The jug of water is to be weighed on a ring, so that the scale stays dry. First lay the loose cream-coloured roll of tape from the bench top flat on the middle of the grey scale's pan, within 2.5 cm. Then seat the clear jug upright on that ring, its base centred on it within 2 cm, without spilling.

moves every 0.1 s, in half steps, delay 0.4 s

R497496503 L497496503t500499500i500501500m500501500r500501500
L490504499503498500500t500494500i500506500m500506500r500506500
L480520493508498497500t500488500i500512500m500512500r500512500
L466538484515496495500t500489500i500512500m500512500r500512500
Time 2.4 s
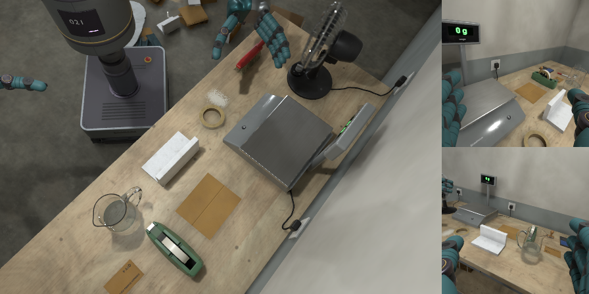C568 R362702350593516467469484406202t500381732i537616735m500616735r463616735e254596435 L537715419504517402401487493202t500620732i537383734m500383734r463383734e514590512

L454556480522492493500t500491500i500511500m500511500r500511500
L444568476526490491500t500493500i500511500m500511500r500511500
L438576474532490490500t500494500i500511500m500511500r500511500
L435580471533490492500t500494500i500511500m500511500r500511500
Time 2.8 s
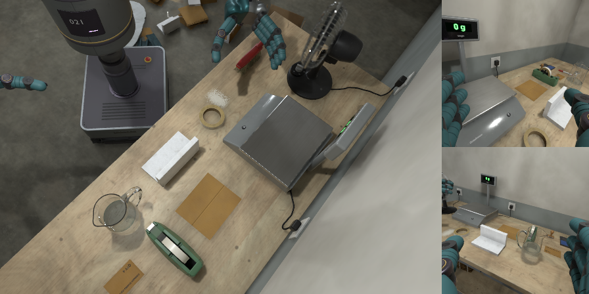C568 R362702350593516467469484406202t500381732i537616735m500616735r463616735e254596436 L533720417506523403401489491185t500609732i537395735m500395735r463395735e513590510

L434580470533490492500t500493500i500511500m500511500r500511500
L434582470535490490500t500492499i500511500m500511500r500511500
L434582470535492490500t500491499i500511500m500511500r500511500
L437576472533492492500t500491499i500505500m500505500r500505500
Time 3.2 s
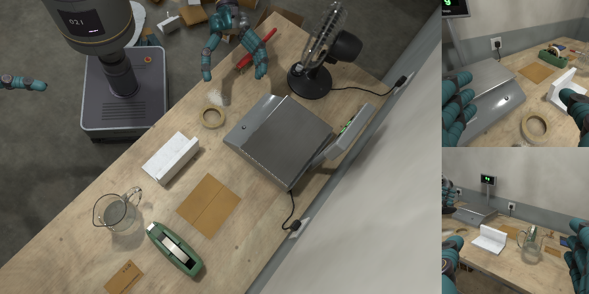C568 R362702350593516467469484406202t500381732i537616735m500616735r463616735e254596436 L522737412515540410401499483164t500601733i537409735m500409735r463409735e513591500

L444566476529490493500t500490500i500504500m500504500r500504500e474522407
L459548483522492495500t500489500
L475528492515496497500t500498501i500502500m500502500r500502500
L485514495508498499500t500490501i500507500m500507500r500507500e469498447
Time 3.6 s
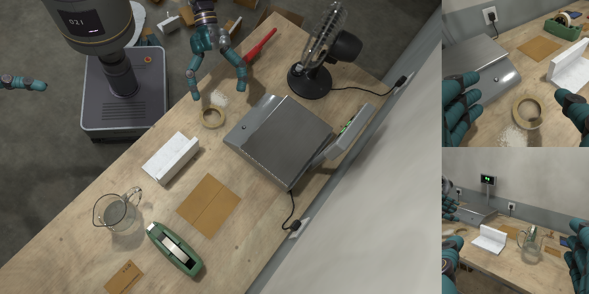C568 R362702350593516466469484406202t500381732i537616735m500616735r463616735e254596436 L509756406524558422403511478141t500591732i537421735m500421735r463421735e510597481

R500496503 L488510498506498500500t500497500i500501500m500501500r500501500e450492426
R499498502 L493504496t500494500i500502500m500502500r500502500e455492438
L497498497504500498500t500500499i500497500m500497500r500497500
hold
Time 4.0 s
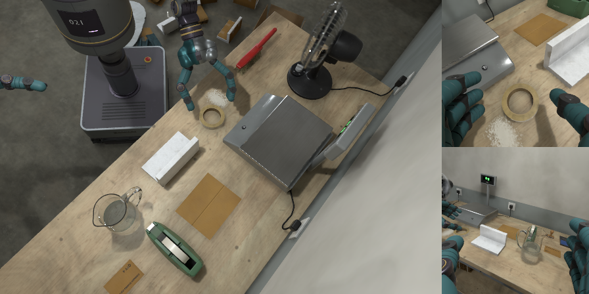C568 R362702350593516466469484406202t500381732i537616735m500616735r463616735e254596436 L503764403529565430404516476131t500583733i537424735m500424735r463424735e506600469

hold
hold
hold
hold
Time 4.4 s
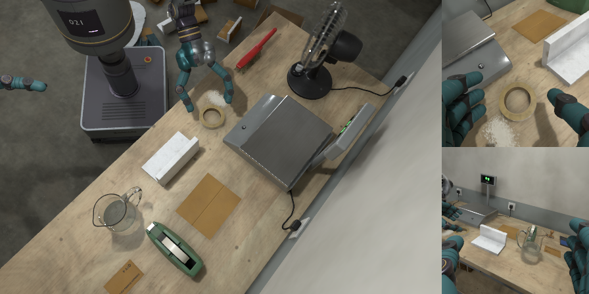C568 R362702350593516467469484406202t500381732i537616735m500616735r463616735e254596436 L502765403529566431404518476127t500579732i537424735m500424735r463424735e500598462

L499494502
hold
hold
hold
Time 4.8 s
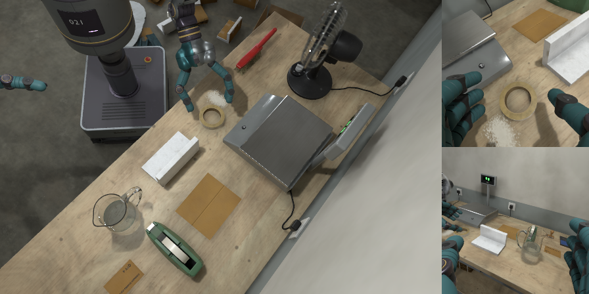C568 R362702350593516467469484406202t500381732i537616735m500616735r463616735e254596436 L502765403529567431404518476128t500580732i537424735m500424735r463424735e500598461

L502514494t500497500i500501500m500501500r500501500e498522477
L506534484e497540458
L508554475t500491500i500504500m500504500r500504500e492560441
L512562474t500500501i500500499m500500499r500500499e486566433
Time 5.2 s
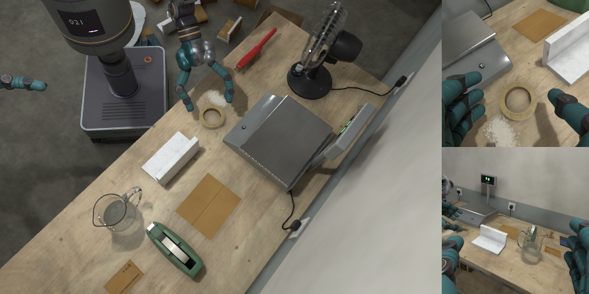C568 R362702350593516467469484406202t500381732i537616735m500616735r463616735e254596436 L502765403529567431404518476128t500580732i537424735m500424735r463424735e500598462

L508556481498498499500t500494500i500503500m500503500r500503500e485562437
L505542488t500501500i500501500m500501500r500501500e488550453
L503532497
L499526502
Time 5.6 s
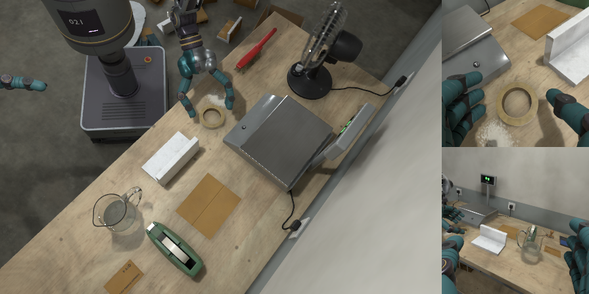C568 R362702350593516467469484406202t500381732i537616735m500616735r463616735e254596436 L503774399529567431404517477121t500575732i537426735m500426735r463426735e499605455

L500516503
hold
L500500503
Lt500501500
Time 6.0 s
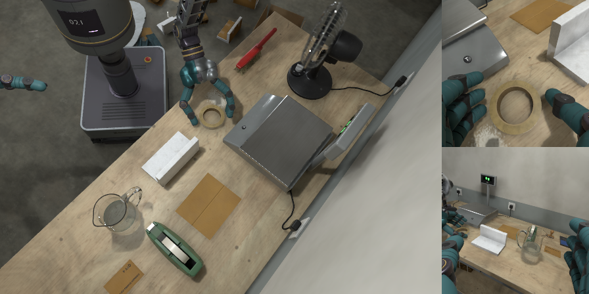C568 R362702350593516467469484406202t500381732i537616735m500616735r463616735e254596436 L505783396529566431405517476119t500574732i537427734m500427734r463427734e498616446

Lt500502500
L500496503
L500492503t500498500i500503500m500503500r500503500
Lt500492500i500509500m500509500r500509500
Lt500488500i500512500m500512500r500512500
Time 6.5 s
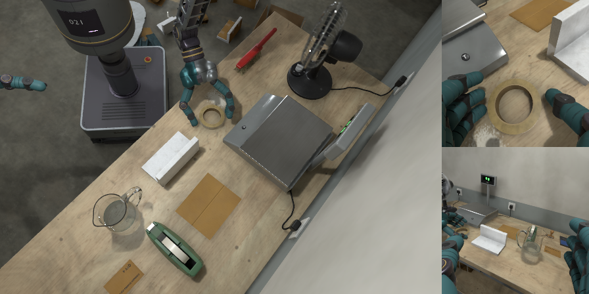C568 R362702350593516467469484406202t500381732i537616735m500616735r463616735e254596436 L505785396529566431404517476119t500575732i537427734m500427734r463427734e498618445

Lt500488500i500512500m500512500r500512500
Lt500499500i500501500m500501500r500501500
L499496502t500498500i500499500m500499500r500501500
Lt500495499i500499500m500499500r500502500
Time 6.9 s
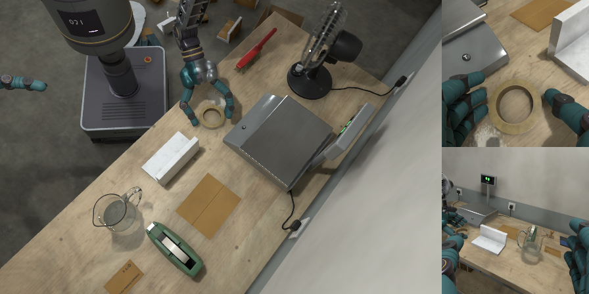C568 R362702350593516467469484406202t500381732i537616735m500616735r463616735e254596436 L505784396530566431405518476106t500569732i537434734m500434734r463435734e498617445

Lt500493499i500502500m500502500r500503500
L499492502t500491499i500505500m500505500r500507500
L502476501i500506500m500506500r500508500
L504456501t500492500r500510500
L506436500i500504500m500504500r500511499
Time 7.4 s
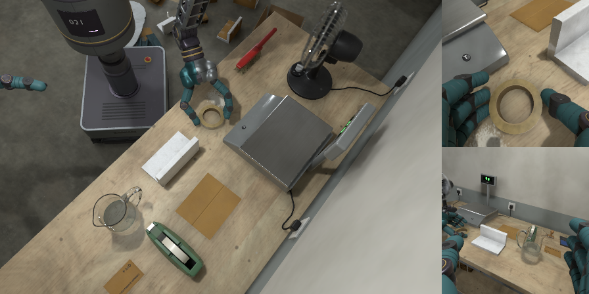C568 R362702350593516467469484406202t500381732i537616735m500616735r463616735e254596436 L505784396530566431405518476098t500564731i537438734m500438734r463436735e498617445

L506424500t500492500r500512499
L504432498i500503499m500503499
L503452500t500491499r500513499e489454525
L501476498500500500500e497480513
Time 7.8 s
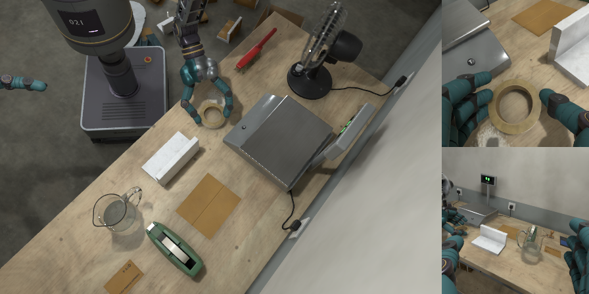C568 R362702350593516467469484406202t500381732i537616735m500616735r463616735e254596436 L506778396530566431405518476090t500562732i537443735m500443735r463436735e497613446

hold
Lt500492499r500511499
L499496502t500493499
L502492501
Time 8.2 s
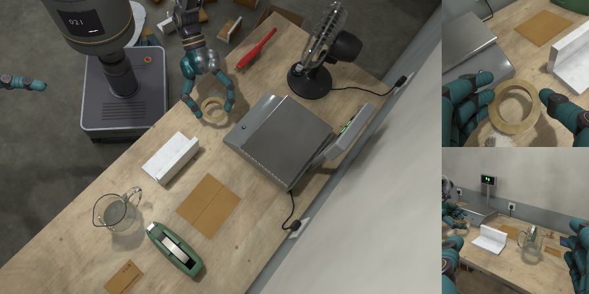C568 R362702350593516467469484406202t500381732i537616735m500616735r463616735e254596436 L507767396530567432405518476086t500561732i537447734m500447734r463436735e493598453

L510482498i500499501m500499501
L522468493r500512499
L537450484500498500500
L552438479500496500500
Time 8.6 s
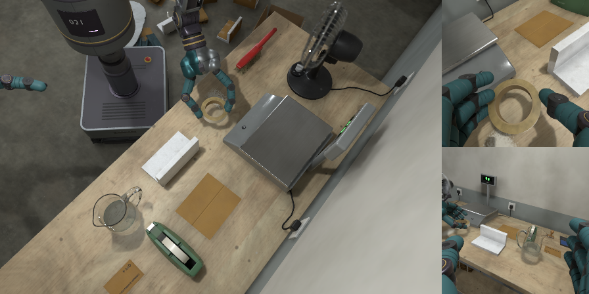C568 R362702350593516467469484406202t500381732i537616735m500616735r463616735e254596436 L507767395530566431405518476086t500561732i537447734m500447734r463436735e493598453

L567434473500494500500
L578438470500494500500e489456541
L585450465501490498500e492472528
L591464462501484498500e481488492
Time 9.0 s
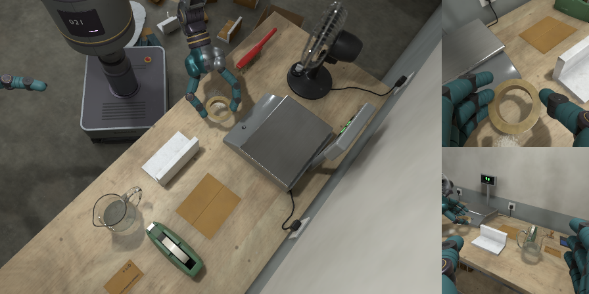C568 R362702350593516467469484406202t500381732i537616735m500616735r463616735e254596436 L514758392531566432405517474087t500561732i537446735m500446735r463436735e491589460

L592478460498480499500e465504455
L592488457498480499500e458516432
L593492459500480497500e459526425
L593492459500480497500e460532424
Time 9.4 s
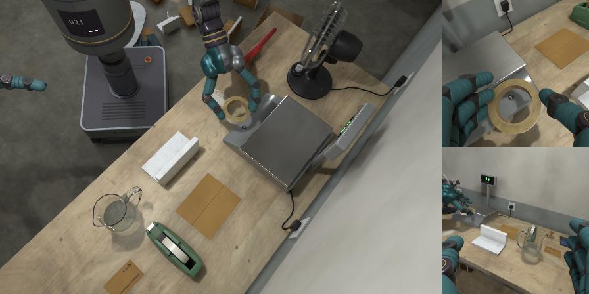C568 R362702350593516467469484406202t500381732i537616735m500616735r463616735e254596436 L532748384535567435407517467087t500561732i537446735m500446735r463436735e488582465

L592494460498480496500e463538424
L590496459500480494500e464544425
L588496459501480496500e464550425
R499498502 L582500462500482497500e466556426
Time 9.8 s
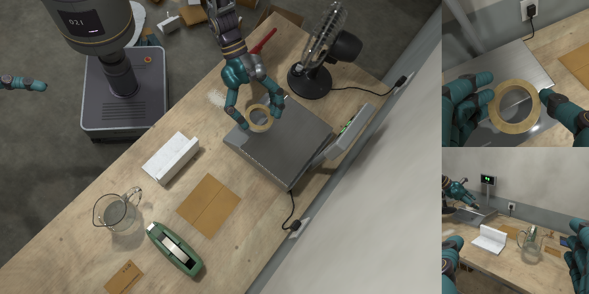C568 R362702350593516467469484406202t500381732i537616735m500616735r463616735e254596436 L553747375543567440412516455087t500561732i537446735m500446735r463436735e482586454

L564512471498486496500e472560431
L545526481500490494500e476564435
L521532491e471560438
L503532497t500495500r500509499e467552443
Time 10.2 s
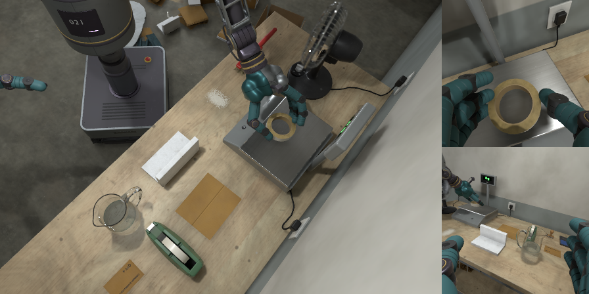C568 R362702350593516466469484406202t500381732i537616735m500616735r463616735e254596436 L573748366550567446418516445087t500561732i537446735m500446735r463436735e479594443

L493528502500498497500t500498500r500503500e471546451
L495522503t500501500i500499500m500499500r500499500e476538461
L496512502t500501500i500498500m500498500r500499500
Lt500502500i500497500m500497500r500498500
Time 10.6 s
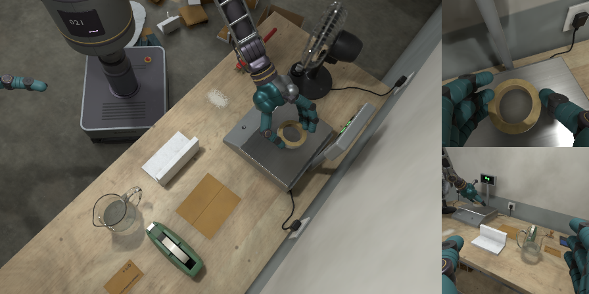C568 R362702350593516466469484406202t500381732i537616735m500616735r463616735e254596436 L580754363553567448421517442088t500561732i537446735m500446735r463436735e476604435

Lt500503500i500497500m500497500r500498500
Lt500506500i500492500m500492500r500494500
Lt500511500i500486500m500486500r500490500
Lt500511500i500485500m500485500r500489499
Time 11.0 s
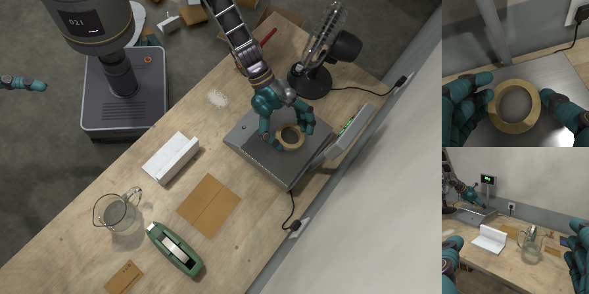C568 R362702350593516467469484406202t500381732i537616735m500616735r463616735e254596436 L580758363554566448421517441091t500563732i537444734m500444734r463434735e473608430

Lr500494499
Lr500499500
Lr500503500
Lr500504500
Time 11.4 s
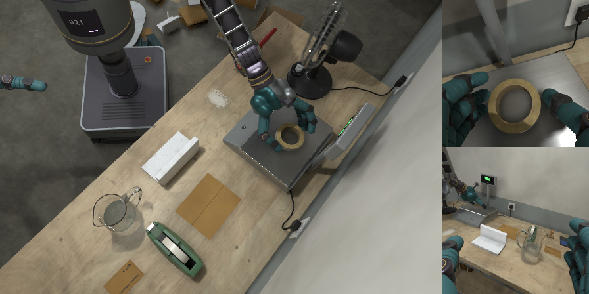C568 R362702350593516467469484406202t500381732i537616735m500616735r463616735e254596436 L579758363554566448421518441113t500572732i537431735m500431735r463424735e473608430

L496488505t500506500i500494500m500494500r500497500e492502494
L494474508t500512500i500488500m500488500r500490500e480492493
L489454509t500514500i500487500m500487500r500488500e467480493
L484436513i500491500m500491500e459466496
L483426514e465452510
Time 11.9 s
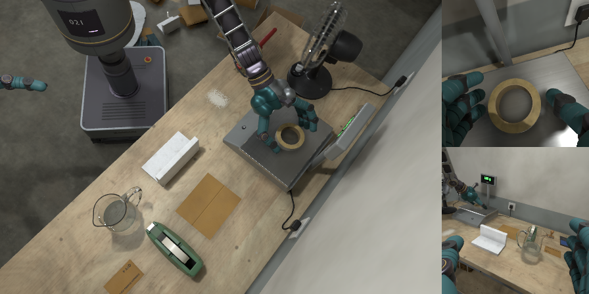C568 R362702350593516467469484406202t500381732i537616735m500616735r463616735e254596436 L579757364554566448421518441123t500577732i537426735m500426735r463424735e472608430

L484426515
L488440514
L491456511
L493474505
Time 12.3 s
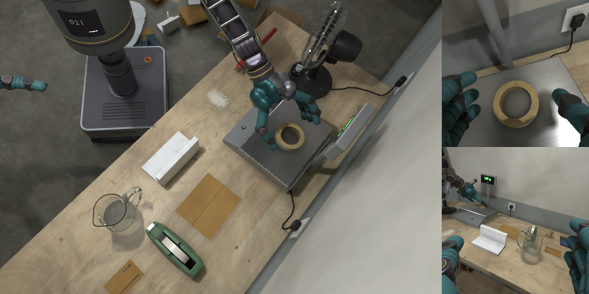C568 R362702350593516467469484406202t500381732i537616735m500616735r463616735e254596436 L577746366554566448421517441148t500590732i537413735m500413735r463413735e465599431

L497488503
hold
hold
hold
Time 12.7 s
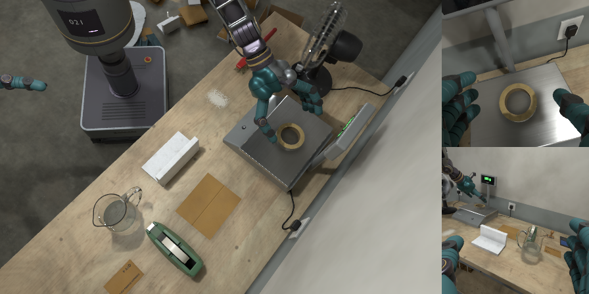C568 R362702350593516467469484406202t500381732i537616735m500616735r463616735e254596436 L575737368554566448421518441149t500590732i537413735m500413735r463413735e463591435

hold
hold
L497494503
hold
hold
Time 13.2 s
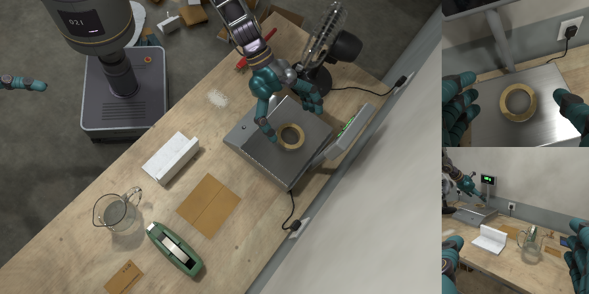C568 R362702350593516467469484406202t500381732i537616735m500616735r463616735e254596436 L575737368554566448421518441149t500590732i537413735m500413735r463413735e463591435

L499494502
hold
Li500499500r500499500
Lt500505501i500487499m500495501r500487499
Lt500512502i500469496m500486501r500469496
Lt500524501i500450488m500478501r500449488
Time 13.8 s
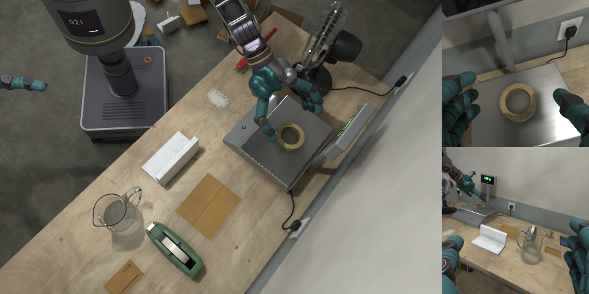C568 R362702350593516467469484406202t500381732i537616735m500616735r463616735e254596436 L575736368554566448421518441149t500590732i537413735m500413735r463413735e463591436

Lt500523499i500442476m500478499r500442476
Lt500513499i500457476r500457477
Lt500507499i500477484m500494499r500477484
Lt500504499i500491493r500492493
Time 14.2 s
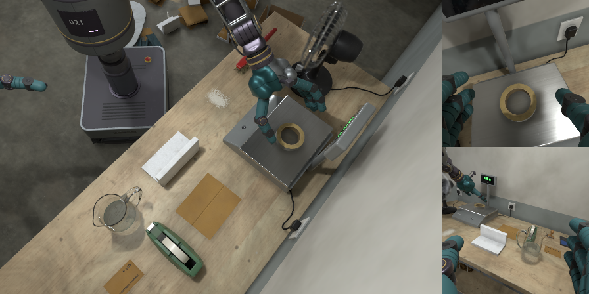C568 R362702350593516467469484406202t500381732i537616735m500616735r463616735e254596436 L575736368554566448421518441178t500603734i537380731m500397736r463380731e463591436

Lt500503499
L496496502t500498499m500503500
L481494494500504500500t500491500m500509500
L462492486499508502500t500488500m500512500
